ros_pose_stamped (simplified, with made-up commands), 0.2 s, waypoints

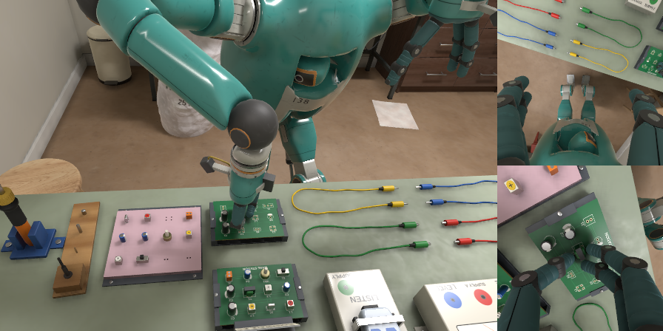R 439 -330 39, -12 4 -99, -78 61 12, 11, tips 0 -16 145, 12 16 147, -12 8 145. L 439 -2 297, 0 0 -100, 0 -100 0, 126, tips 0 75 145, 12 -74 147, -12 -74 147. Camera 815 -505 547, -67 32 -68, 37 93 7
right_pose: {position: {x: 0.4389, y: -0.3299, z: 0.0389}, orientation: {x: 0.437, y: -0.897, z: -0.044, w: 0.044}}
right_gripper: {position: 0.0110}
right_thumb: {thumb_x: 0.0000, thumb_y: -0.0161, thumb_z: 0.1452}
right_index: {index_x: 0.0115, index_y: 0.0162, index_z: 0.1471}
right_middle: {middle_x: -0.0115, middle_y: 0.0079, middle_z: 0.1447}
left_pose: {position: {x: 0.4391, y: -0.0025, z: 0.2971}, orientation: {x: 1.000, y: 0.000, z: 0.000, w: 0.000}}
left_gripper: {position: 0.1261}
left_thumb: {thumb_x: 0.0000, thumb_y: 0.0751, thumb_z: 0.1454}
left_index: {index_x: 0.0115, index_y: -0.0740, index_z: 0.1466}
left_middle: {middle_x: -0.0115, middle_y: -0.0740, middle_z: 0.1466}

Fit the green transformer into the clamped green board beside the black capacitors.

right_pose: {position: {x: 0.4390, y: -0.3298, z: 0.0467}, orientation: {x: 0.435, y: -0.898, z: -0.044, w: 0.043}}
right_gripper: {position: 0.0137}
right_thumb: {thumb_x: 0.0000, thumb_y: -0.0180, thumb_z: 0.1453}
right_index: {index_x: 0.0115, index_y: 0.0169, index_z: 0.1471}
right_middle: {middle_x: -0.0115, middle_y: 0.0112, middle_z: 0.1452}
